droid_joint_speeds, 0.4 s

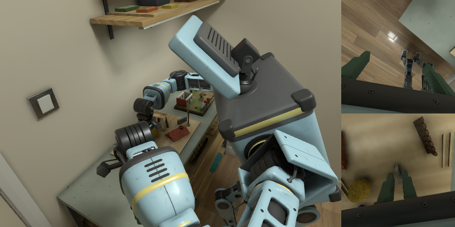R joints 109 34 -86 102 -99 91 90, 503 -144 50, 0 0 -100, 39 92 0, 16. L joints 145 64 -94 120 110 -102 58, 408 301 244, -1 0 -100, 0 -100 0, 110. Torso joints 378. Base. Camera 290 624 741, 10 -82 -56, -100 -9 -4

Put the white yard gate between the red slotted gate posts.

[-0.01, 0.01, 0.00, 0.00, -0.01, 0.00, 0.00, 1.00, 0.00, 0.00, 0.00, 0.00, 0.00, 0.00, 0.00, 0.00, 0.000, 0.000, 0.000, 0.000]
